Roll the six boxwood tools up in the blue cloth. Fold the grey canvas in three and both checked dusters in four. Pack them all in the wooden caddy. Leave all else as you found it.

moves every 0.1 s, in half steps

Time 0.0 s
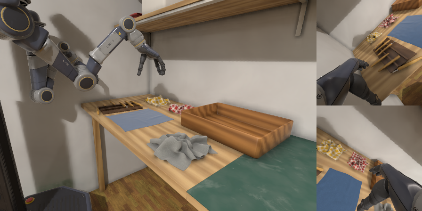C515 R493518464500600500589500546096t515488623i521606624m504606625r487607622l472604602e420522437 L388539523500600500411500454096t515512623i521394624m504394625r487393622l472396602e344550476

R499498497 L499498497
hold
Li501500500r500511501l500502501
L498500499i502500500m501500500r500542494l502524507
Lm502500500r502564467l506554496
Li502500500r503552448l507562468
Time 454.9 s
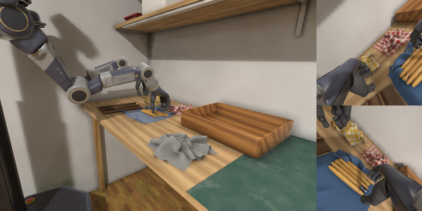C515 R503568473498600497567503575057t515509625i521581626m504580625r487582622l473580609e420533426 L478557522506600500411505455023t515472624i521434625m504434625r488434622l472432609e381538497

R535486506504488497500t500499500i500498500m500499500r500496500 L519506485495490502500t500493498i500504499m500503499
R533488505504488497500t501503499i500494499m500496499 L518506486495490502500t499502500i500499500m500500501
R530490506501488498500t500499500i500499500m500499500 L517506484497492501500t500495499i500502500m500501500
R526492506501488498500t501506500i500498500m500499500r500495500l500495500 L517508484499496502500t500503501i500498501m500499500
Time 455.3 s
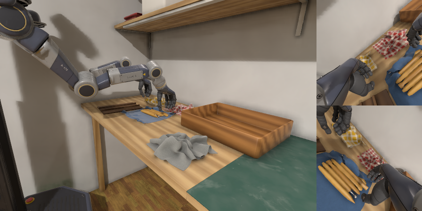C515 R512565475499600499558501581047t515515624i521576625m504576625r487577622l473579609e428527427 L483559519504600496415501448016t515467623i521436625m504436625r488434622l472432609e385536496

R522496506503488499500t500503500i500497500m500497500r500496500l500498500 L518510482t500497500i500501500m500501499
R519500507501488498500t500511500i500488500m500489500r500493500l500491500 L520508481t500505501i500499500m500499500
R518500509500488500500t500502500i500499500m500499500r500496500l500496500 L522510477t500504501i500499500
R518502509500488500500t500507499i500497500m500499500r500495500l500495500 L524512474
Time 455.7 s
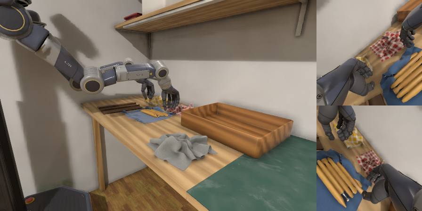C515 R517565477500600499550501586033t515522625i521569626m504570625r487571622l473572610e435522427 L487561515503600496415500447018t515469624i521436625m504436625r488434622l472432609e389534495

R517502506501488498500t500505500i500496500m500496500r500495500l500496500 L524514474
R515504505501488498500t500505500i500494500m500495500 L521516475
R513504504500490500500t500504500i500495500m500495500 L518514477
R509504504500492500500t500503499m500499499 L517514479
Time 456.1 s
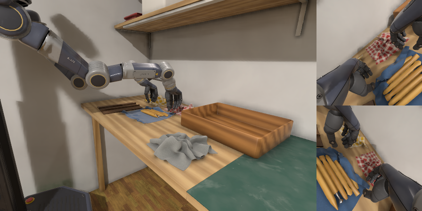C515 R521567479500600499542501591025t515527625i521566626m504567625r487566622l473568610e441517426 L493565509503600496415500447020t515471624i521435625m504435625r488434622l472432609e392532493

R505504503500494500500t500507498i500496499m500498499 L511516486
R504506502500496500500t500501500i500499500m500499500 L507516490
R500508500t500504499i500497499m500499500 L503514495
R497510501t500506499i500496499m500498500 L498516499
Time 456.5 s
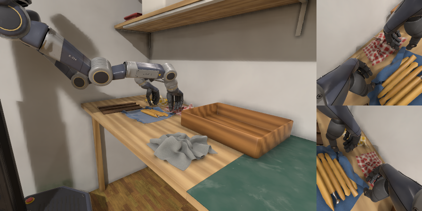C515 R523568479500600499539501592019t515530624i521564625m504566625r487566622l473568610e444514425 L495569507503600496415500447020t515471624i521435625m504435625r488434622l472432609e393531492

R496516498t500498500i500502500m500500501 L497516501
R496516498t500496502 L497518501498498499500
R496516498t500494502 L498518499
R498516499 L498514499
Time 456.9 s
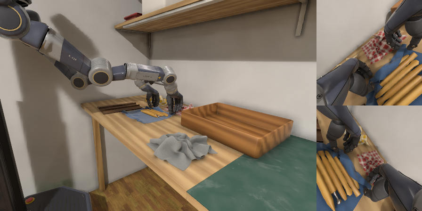C515 R522572479500600499539501592022t515529625i521565625m504566626r487566622l473568610e444514425 L495573507503600495415500447020t515471624i521435625m504435625r488434622l472432609e392532492

R498514499 L496512498
R496510498 L496510498
L498504499
hold
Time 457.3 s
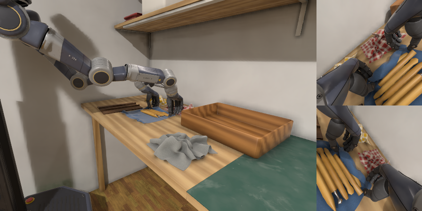C515 R523575479500600499539501592022t515528625i521565625m504565626r487566622l473568610e445514424 L495575507503600495415500447020t515471624i521435625m504435625r488434622l472432609e392532492

Rm500500499
hold
Lt499501500
hold
R496498500
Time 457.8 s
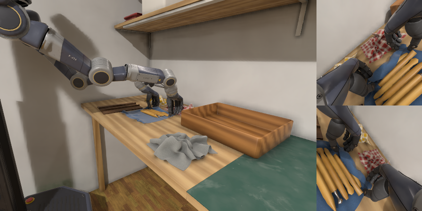C515 R523575479500600499539501592022t515528625i521565625m504565625r487566622l473568610e445514424 L495575507503600495415500447021t515471624i521435625m504435625r488434622l472432609e392532492

Lt499501501
hold
hold
hold
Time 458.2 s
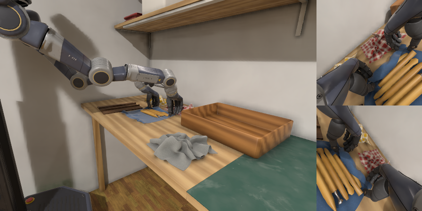C515 R522575479500600499539501592022t515528625i521565625m504565625r487566622l473568610e445514424 L495575507503600495415500447021t515471625i521435625m504435625r488434622l472432609e392532492

Lt500501500
hold
hold
hold
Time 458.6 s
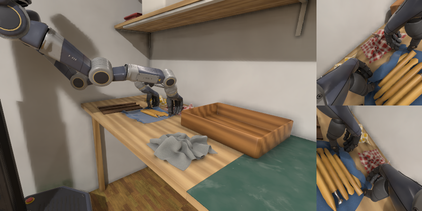C515 R522575479500600499539501592022t515528625i521565625m504565625r487566622l473568610e445514424 L495575507503600495415500447021t515471625i521435625m504435625r488434622l472432609e392532492

Rt500500499
hold
hold
R496498498503498499500
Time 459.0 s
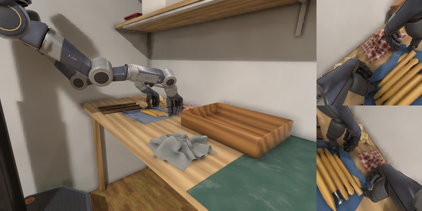C515 R522575479500600499539501592022t515528624i521565625m504565625r487566622l473568610e445514424 L495575507503600495415500447021t515471625i521435625m504435625r488434622l472432609e392532492

R496498498505498498500t500502500i500499500r500495500l500495500
Rt500507499i500497499m500499500 L498500499
Rt501510498i500495499m500498500
Rl500498500 Lt500501499
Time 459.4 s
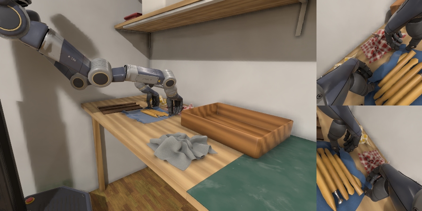C515 R522575479500600502539498592017t515532623i521564625m504565625r487562622l473564610e444515424 L495575507503600495415500447021t515471625i521435625m504435625r488434622l472432609e392532492

Rt500503500i500498500r500498500l500498500
R496498498t499498501m500499500
Rt500502500i500498500m500498500r500498500l500498500 Lt500497500i500504500m500504500r500505500l500505500
R495498497t501513496i499492498m500495499r500498500l500498500
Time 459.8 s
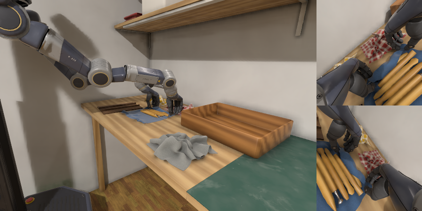C515 R522575479500600502539498592011t516536623i521561624m504563625r487559622l473561610e444515424 L495575507503600495415500447021t515471624i521436625m504436625r488435622l472433609e392532492

R495498497t502522491i499488496m500492498 Lm500505500r500505500l500506500
R495500497t502519491i499489496r500498500l500498500 Lt500497500i500504500m500505500r500505500l501506500
R495498497t502514494i500491497m500494498r500497500l500497500 Lt500497500i500504500r500505500l501506500
R493498497 Lm500505500r500505500l500506500
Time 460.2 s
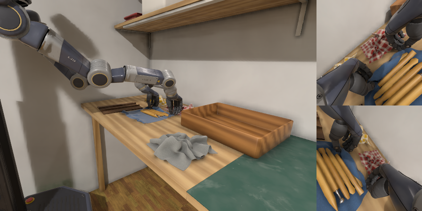C515 R522575479500600502539498592000t515549619i520556624m504556623r487557622l473559610e443516424 L495575507503600495415500447011t515468624i521441625m504442625r488442622l473441609e392532492

Ri500489496r500498500l500498500 L496498498t500497500i500504500m500505500r500505500l500505500
R495498497t502512494i499487495m500497499r500497500l500498500 L496498498501500498500t500496500i500504500m500505500r500505500l500505500
R495498497l500498500 Li500504500m500505500r500505500l500506500
Rm501497499 Lt500495500i500505500m500506500r500506500l500505500
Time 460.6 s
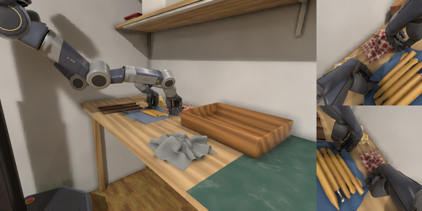C515 R521575479500600502539498592000t515550619i521556624m504554623r487554622l473556610e442517424 L495575507504600496415501447006t515466624i521444626m504446626r488447622l472447609e392532492

Rl500498500 Lt499500500i500506500m500506500
Li500507499m500506499
Rm500496499 Lt500500499i500508498
Lt501488497i499506498m501504498
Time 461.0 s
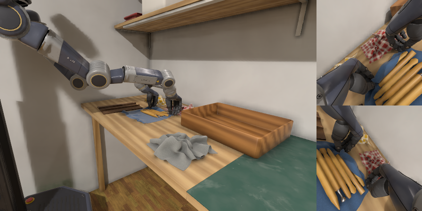C515 R521575479500600502539498592000t516550619i521556624m505554623r487553622l473554610e442517424 L495575507504600496415501447003t515468625i522449626m503451626r488453622l472451609e392532492

Ri499487495 Lm501503498
Rt502513494r500499500
R496496498i500487495 L496500500
R497492496i500486495 L496496500t500490497
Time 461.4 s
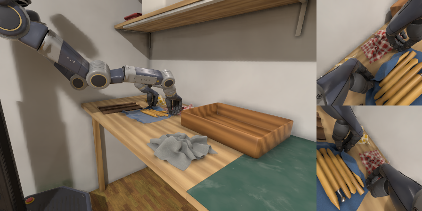C515 R521575479500600502539498592000t515550619i520556625m504554624r487552622l473554610e442517424 L495574507504600496415501447000t515464625i521450626m504451626r488453622l472451609e392532492

R497488496 L496492500
R496484498t503513494m500497499r500499500l500499500 L496488498
R495482497m500497499 L496486498t501489497i500504498m500504498
R495486497i498486494 L496488498t501488497i500505498
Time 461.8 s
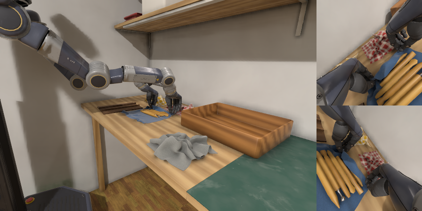C515 R521572478500600502539498592000t515551619i522556625m504552623r487551622l473553610e441518425 L494573507504600496415501447000t515464624i521450625m504452626r488453622l472451609e391532492

R496490498t503513493i498485494m500496499r500499500l500499500 L497492501t501487496
Rt503514493 Lt501485495i499506497m501504498
Rt500493505i501496500m500498502r500496500l500496500 L498496499t501484495i499507497m501505498
Ri501495500m500498502
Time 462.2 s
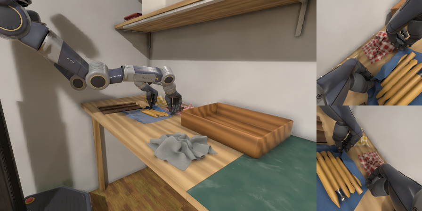C515 R520571478500600502539498592000t515551620i520556625m504551624r487551622l473553610e441518425 L494572507504600496415501447000t515464625i521450625m504452626r488453622l472451609e391532492

Ri501494500m500497501
Rt500499502i500492499m500496500
Rt500501501i500491498
Rt501508496i499489496m501496498
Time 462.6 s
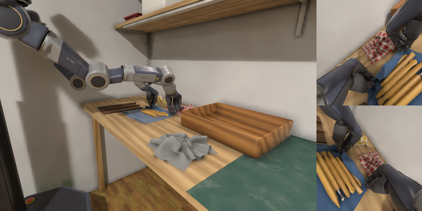C515 R521571478500600502539498592000t515546625i522554627m503548626r487547622l473549610e441518425 L494572507504600496415501447000t515464625i521450625m504452626r488453622l472451609e391532492

Rt502522490i498483493m501493496
Rt503529486i497479491m501491495
hold
Rt504525488
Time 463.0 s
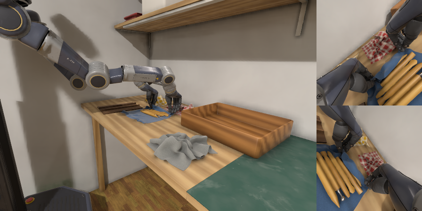C515 R521571478500600502539498592000t514551623i522553626m502546625r487547622l473549610e441518425 L494572507504600496415501447000t515464625i521450625m504452626r488453622l472451609e391532492

hold
hold
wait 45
R495494497 L496496498
R492490494 L495492497
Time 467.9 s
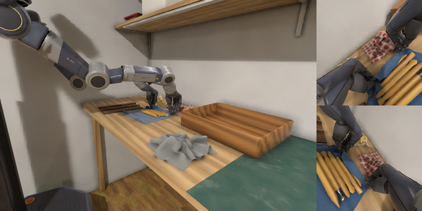C515 R520571478500600502539498592000t513552623i521554627m502546625r487547622l473549610e441518425 L494572507504600496415501447000t515464625i521450625m504452626r488453622l472451609e391533492

R490486493 L493490497
R488484492 L491490496
R488486492 L491490496
R488486492 L491488496
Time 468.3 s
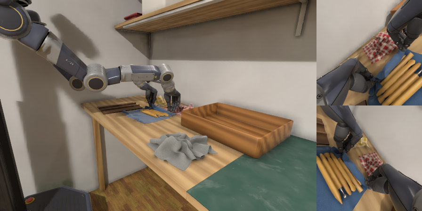C515 R519568477501600502539498592000t513552623i521554627m502546625r487547622l473549610e438520425 L493570506504600496415501447000t515464625i521450625m504452626r488453622l472451609e391533492

R490488493 L493490497
R492492494 L495492497
R495494497t502493502i500496499m502504500r500504500l500502500
Rt501491501i500497499m501504500l500504500
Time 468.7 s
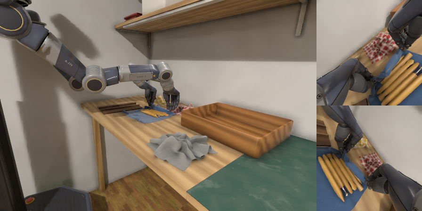C515 R517566475500600502539498592000t514551623i522554627m503547625r487548622l473549610e437522425 L492568505504600496415501447000t515464625i521450625m504452626r488453622l472451609e390534491

Rt500491500i500497499
Ri500497499m500503501
Rt499496499
Rt499499499i500497499
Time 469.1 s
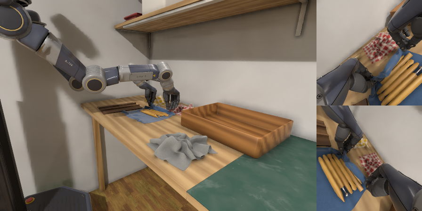C515 R517566475500600502539498592000t515546622i522552626m504547624r487551622l473553610e437522425 L492568505504600496415501447000t515464625i521450625m504452626r488453622l472451609e390534491

Ri500498500
Rm499504502
Ri500499500
hold
Rt499498500
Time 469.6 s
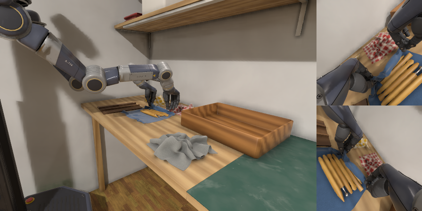C515 R517566475500600502539498592000t515546621i523553626m504547624r487551622l473553610e437522425 L492568505504600496415501447000t515464625i521450625m504452626r488453622l472451609e390534491

hold
hold
hold
hold
hold
Rt500501500
hold
hold
Rm500499499
hold
hold
hold
hold
Rm501499500
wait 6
Rt500502500
hold
hold
